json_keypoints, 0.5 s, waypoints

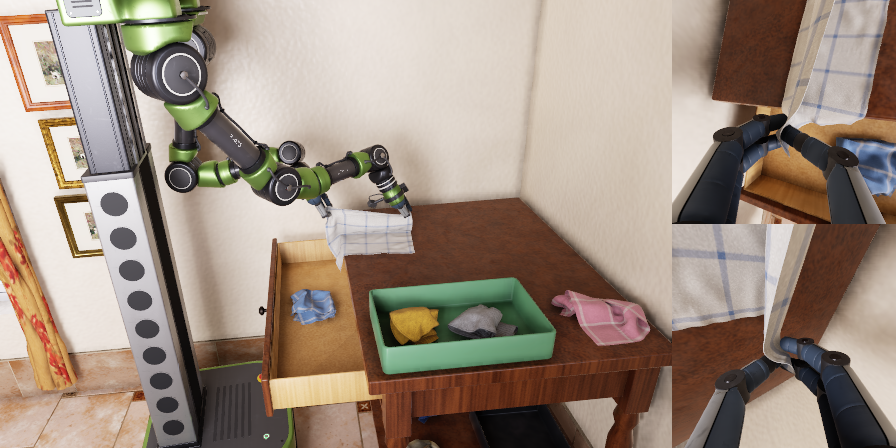R 677 124 863, 48 47 -74, -10 87 48, 0, tips 0 -3 145, 12 4 147, -12 1 146. L 431 170 863, 45 28 -85, -2 -95 -32, 0, tips 0 3 141, 12 -4 144, -12 -4 143. Base. Camera 258 -1309 1542, 12 89 -43, 99 -16 -5
{"right": {"points": [619.0, 68.3, 952.0, 678.1, 115.5, 858.3, 676.0, 133.0, 867.9], "thumb": [0.0, -3.4, 145.0], "index": [11.5, 4.4, 146.7], "middle": [-11.5, 0.7, 146.2]}, "left": {"points": [377.3, 136.6, 965.1, 430.9, 160.8, 860.0, 431.3, 179.7, 866.5], "thumb": [0.0, 2.8, 140.7], "index": [11.5, -4.0, 143.9], "middle": [-11.5, -4.0, 142.8]}, "base": [0.0, 0.0, 0.000]}

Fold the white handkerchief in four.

{"right": {"points": [616.7, 18.9, 923.3, 672.1, 71.4, 830.2, 670.1, 88.3, 840.7], "thumb": [0.0, 27.1, 124.0], "index": [11.5, -21.8, 131.5], "middle": [-11.5, -22.3, 132.1]}, "left": {"points": [367.8, 91.5, 936.2, 421.5, 118.6, 831.9, 421.8, 137.4, 838.8], "thumb": [0.0, -16.9, 127.1], "index": [11.5, 13.2, 134.3], "middle": [-11.5, 10.4, 134.7]}, "base": [0.1, 0.0, 0.000]}
